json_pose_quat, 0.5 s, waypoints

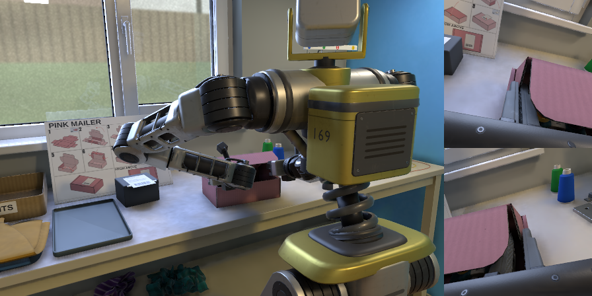R 414 -106 107, 97 -2 -24, -3 -100 0, 16. L 422 98 107, 97 -3 -23, -2 -100 2, 2. Base. Camera -527 468 420, 90 -37 -22, -39 -92 -2
{"right": {"position": [0.414, -0.106, 0.107], "rotation": [0.006, 0.786, -0.011, 0.618], "gripper": 0.016}, "left": {"position": [0.422, 0.098, 0.107], "rotation": [0.013, 0.784, -0.004, 0.620], "gripper": 0.002}, "base": [0.000, 0.000, 0.000]}

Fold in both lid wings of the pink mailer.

{"right": {"position": [0.395, -0.152, 0.114], "rotation": [-0.052, 0.792, 0.070, 0.604], "gripper": 0.019}, "left": {"position": [0.421, 0.099, 0.106], "rotation": [0.012, 0.786, -0.004, 0.618], "gripper": 0.003}}
